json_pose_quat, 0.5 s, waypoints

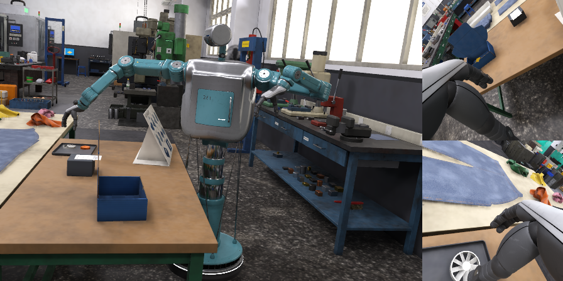R 221 -798 127, 15 -9 -98, -39 -92 2, 82, tips 15 -2 124, 21 95 126, 4 95 126. L 383 299 344, 1 0 -100, -64 77 0, 96, tips 15 12 123, 21 -104 125, 4 -106 125. Base. Camera 2243 426 577, -96 -19 -20, -22 97 9
{"right": {"position": [0.221, -0.798, 0.127], "rotation": [0.028, 0.977, -0.195, 0.083], "gripper": 0.082, "thumb": [0.015, -0.002, 0.124], "index": [0.021, 0.095, 0.126], "middle": [0.004, 0.095, 0.126]}, "left": {"position": [0.383, 0.299, 0.344], "rotation": [0.002, -0.342, 0.940, -0.001], "gripper": 0.096, "thumb": [0.015, 0.012, 0.123], "index": [0.021, -0.104, 0.125], "middle": [0.004, -0.106, 0.125]}, "base": [0.000, 0.000, 0.000]}

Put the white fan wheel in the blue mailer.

{"right": {"position": [0.222, -0.797, 0.128], "rotation": [0.029, 0.977, -0.196, 0.082]}, "left": {"position": [0.384, 0.300, 0.343], "rotation": [0.001, -0.342, 0.940, -0.001], "index": [0.021, -0.105, 0.125], "middle": [0.004, -0.107, 0.125]}, "base": [-0.008, -0.004, 0.000]}
